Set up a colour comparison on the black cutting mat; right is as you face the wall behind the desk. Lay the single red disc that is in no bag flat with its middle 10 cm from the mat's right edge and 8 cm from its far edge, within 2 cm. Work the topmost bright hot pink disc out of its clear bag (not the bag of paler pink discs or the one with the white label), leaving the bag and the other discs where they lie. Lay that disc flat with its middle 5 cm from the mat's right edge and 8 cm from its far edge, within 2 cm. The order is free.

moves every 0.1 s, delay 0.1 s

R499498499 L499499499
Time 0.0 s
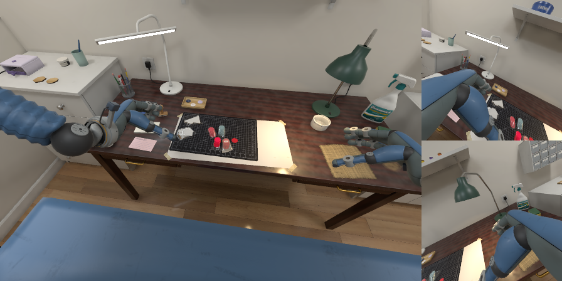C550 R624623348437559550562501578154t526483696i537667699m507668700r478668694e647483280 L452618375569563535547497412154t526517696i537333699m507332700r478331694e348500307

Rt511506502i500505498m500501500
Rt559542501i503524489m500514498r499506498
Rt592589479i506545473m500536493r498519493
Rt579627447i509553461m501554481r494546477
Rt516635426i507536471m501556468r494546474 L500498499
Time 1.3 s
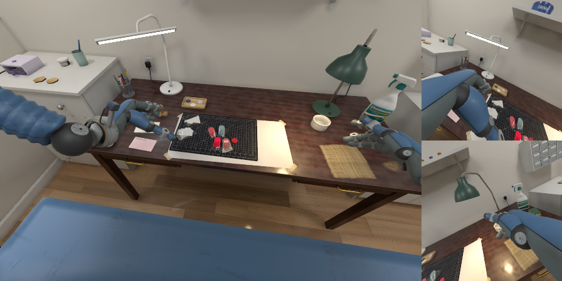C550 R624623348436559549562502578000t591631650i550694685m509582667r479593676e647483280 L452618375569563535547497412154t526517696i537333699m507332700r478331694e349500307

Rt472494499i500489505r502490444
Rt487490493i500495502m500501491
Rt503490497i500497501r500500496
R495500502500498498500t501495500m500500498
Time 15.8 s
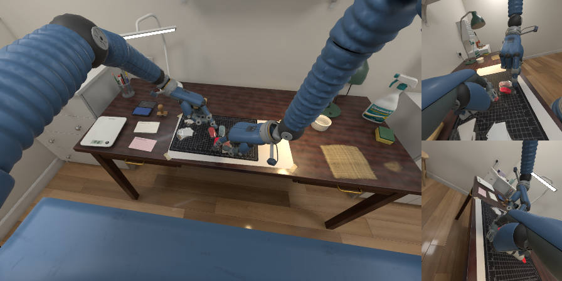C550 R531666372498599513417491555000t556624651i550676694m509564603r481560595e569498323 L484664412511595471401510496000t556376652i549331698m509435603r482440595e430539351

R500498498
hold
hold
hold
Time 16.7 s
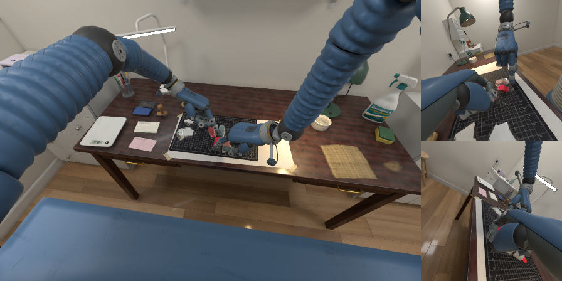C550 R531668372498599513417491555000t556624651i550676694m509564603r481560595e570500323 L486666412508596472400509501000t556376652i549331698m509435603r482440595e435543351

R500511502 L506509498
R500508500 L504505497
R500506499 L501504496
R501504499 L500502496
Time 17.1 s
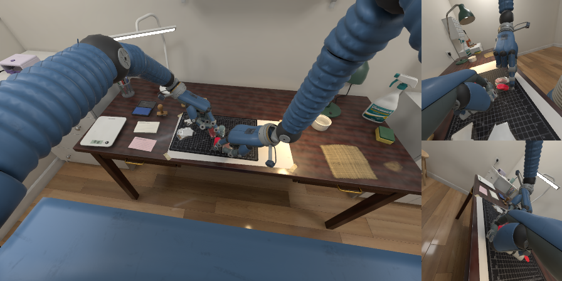C550 R531671373498599513417491555000t556624651i550676694m509564603r481560595e570503324 L487669411508596472400509501000t556376652i549331698m509435603r482440595e436546351

hold
hold
R501501499i500500499
hold
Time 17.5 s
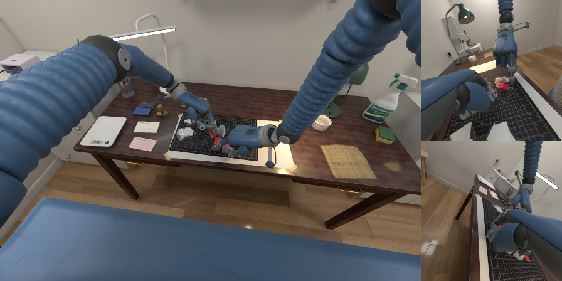C550 R531672373497599514417490555000t556624651i550676693m509564603r481560595e570504325 L487670411508596472400509501000t556376652i549331698m509435603r482440595e436547351

Ri501499500
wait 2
L500497497
L500497496
R500500499 L500497495
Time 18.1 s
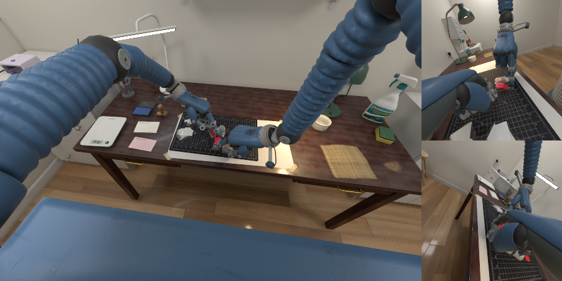C550 R531672373497599514417490555000t556624651i551676693m509564603r481560595e570504325 L487670411508596472400509501000t556376652i549331698m509435603r482440595e436546351

Ri499498501 L500497494
R500500501 L500497493
R501500502 L500498493
R501500503 L500499492
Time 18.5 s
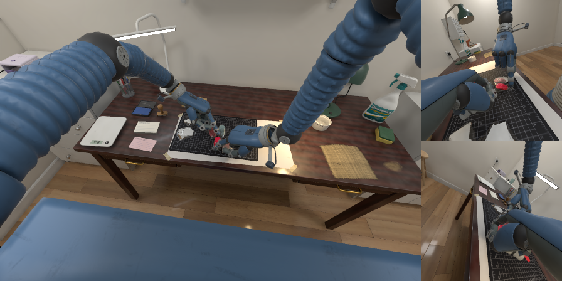C550 R531672374497599514417490555000t556624651i550676693m509564603r481560595e570505325 L487669410508596472400509501000t556376652i549331698m509435603r482440595e435544351

R501500503 L500499493
R501500503 L499499493
R502500503 L499498493i501494496
R502500504 L499498493
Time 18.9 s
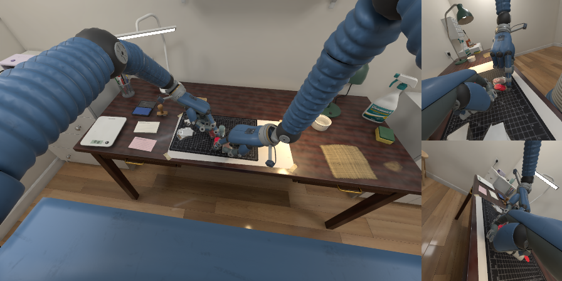C550 R531672375496599514417489555000t556624651i550676693m509564603r481560595e571505325 L487670409508596472400509501000t556376652i549331698m509435603r482440595e435542351

R502500504 L500498493i501494496
R502500504 L500500494i500497497
hold
R501500502 L500501497
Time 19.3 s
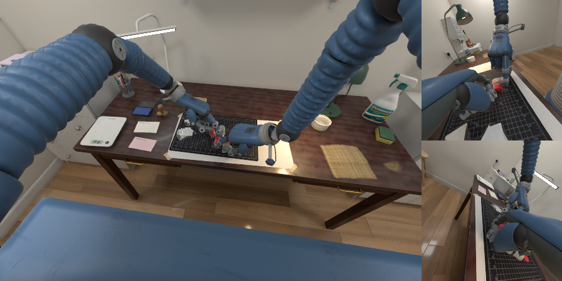C550 R531672376496599514417489554000t556624651i551676693m509564603r481560595e572505325 L487670407509596472400509501000t556376651i550324693m509435603r482440595e435541351

R501500502i499499501 L500501498
hold
Li500500501
Ri498498500 Li500501501
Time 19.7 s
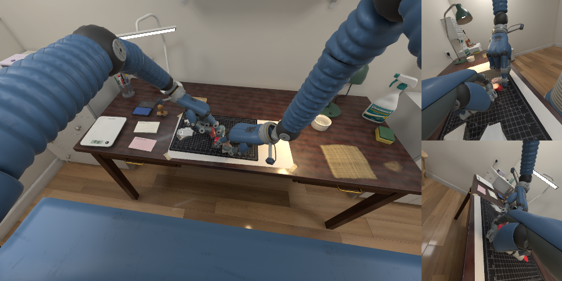C550 R532672377496599514417489554000t556624651i551676693m509564603r481560595e573505325 L487671407509596472400509501000t556376651i550323692m509435603r482440595e435542351

hold
hold
Li501501501
Li501501501
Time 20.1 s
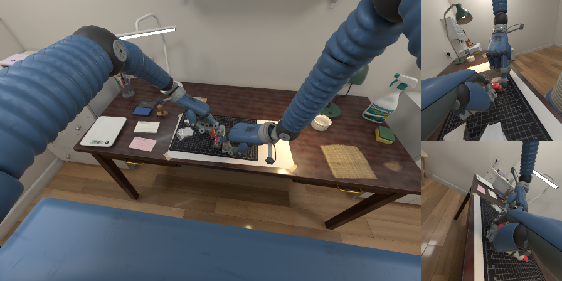C550 R532672377496599514417489555000t556624651i550676693m509564603r481560595e572506325 L487671407509596472400509501000t556376651i550324693m509435603r482440595e435542351

Ri499498501 L501497497i501502501
L501497496
Ri499497502
L500497497i500501500
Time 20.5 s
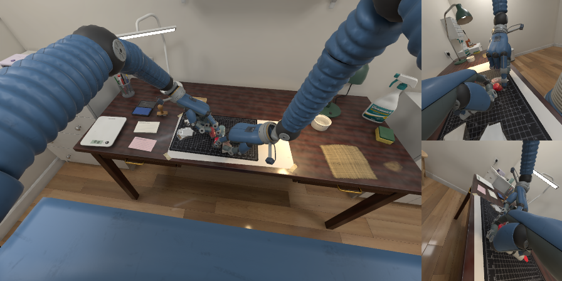C550 R532672377496599514417489555000t556624651i550676693m509564603r481560595e572505325 L487670407509596472400509500000t556376651i551325694m509435603r482440595e435541351

hold
Ri500497501 L500498498
hold
hold
